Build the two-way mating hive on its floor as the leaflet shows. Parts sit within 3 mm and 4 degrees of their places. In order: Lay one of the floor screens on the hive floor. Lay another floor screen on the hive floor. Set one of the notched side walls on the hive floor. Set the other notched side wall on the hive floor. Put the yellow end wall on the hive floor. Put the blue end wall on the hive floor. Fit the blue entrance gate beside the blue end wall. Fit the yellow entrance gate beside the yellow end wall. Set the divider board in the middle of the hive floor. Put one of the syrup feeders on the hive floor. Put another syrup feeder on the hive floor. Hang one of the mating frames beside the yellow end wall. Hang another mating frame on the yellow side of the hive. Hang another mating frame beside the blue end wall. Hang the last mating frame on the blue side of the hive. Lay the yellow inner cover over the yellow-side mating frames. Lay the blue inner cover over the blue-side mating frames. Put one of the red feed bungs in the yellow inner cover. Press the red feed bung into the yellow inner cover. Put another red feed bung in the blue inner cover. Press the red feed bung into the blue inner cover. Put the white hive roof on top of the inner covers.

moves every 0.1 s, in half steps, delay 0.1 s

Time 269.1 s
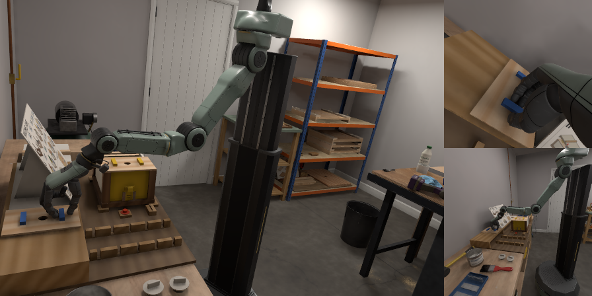C517 R391643482500600500411500454022t519533649i531575650m508574650r487548580e482587555

Rt500505500i500496500m500495500
Rt500506500i500495500m500500499
Rt500506500i500495500m500501500
Rt500507500i500501500
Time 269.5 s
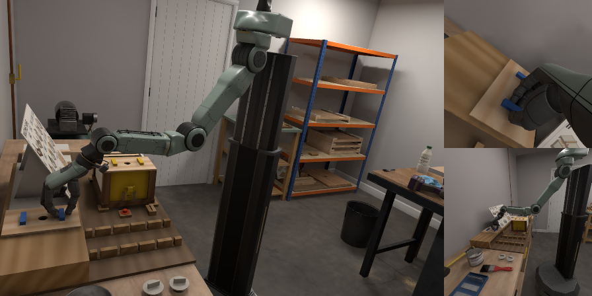C517 R391643482500600500411500454014t519538649i531571650m508572650r487548580e482587554

Rt500507499
Rt501506498i499495499m500497499
Rt502512496i498490497m499493497r500500497
Rt502519493i498486495m499490495r500500496
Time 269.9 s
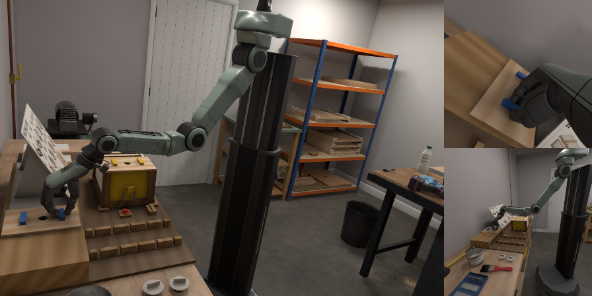C517 R391643482500600500411500454012t519541649i531571651m508572650r487548580e482587555

Rt502521493
Ri498488496r500500497
Rr500500497
Rr500500497
